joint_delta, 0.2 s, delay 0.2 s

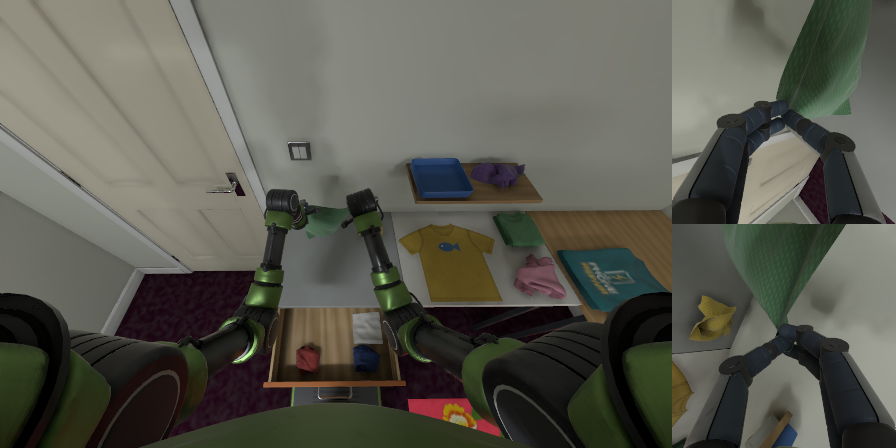R joints -19 15 100 -18 -101 -19, 661 -73 1077, 77 18 -62, 44 55 71, 0, tips 0 -1 143, 12 3 146, -12 4 146. L joints -8 14 100 10 -103 18, 659 123 1062, 76 -7 -64, -64 -22 -73, 0, tips 0 7 145, 12 -4 145, -12 -5 147. Torso joints 762. Base. Head 0 55. Camera 107 0 1757, 57 0 -82, 0 -100 0

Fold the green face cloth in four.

R500500500500500500500t500526482i500477487m500478487 L500500500500500500500t500496498i500501499m500506497 B500500500
